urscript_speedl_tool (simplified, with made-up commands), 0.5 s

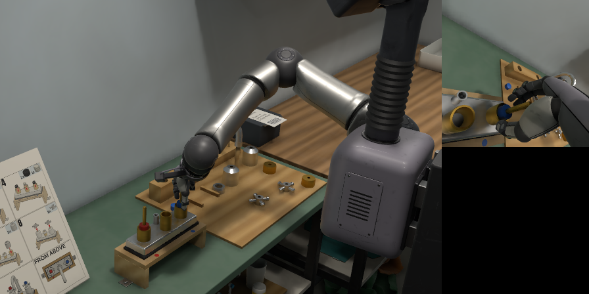R -31 798 1320, 0 100 3, -24 -3 97, 32, tips 12 17 104, 20 62 105, 5 62 105, -8 34 55. Base. Camera 928, 3 45 89, 100 -7 0

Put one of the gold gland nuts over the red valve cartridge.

speedl(in_tool([-0.138, 0.078, 0.008, 0.00, 0.00, -0.14]), a=5)
rq_move(105)
set_thumb([0.000, -0.006, 0.000])
set_index([0.000, 0.006, 0.000])
set_middle([0.000, 0.005, 0.000])
set_ring([0.000, 0.000, 0.002])
set_base([0.000, 0.000, 0.000])
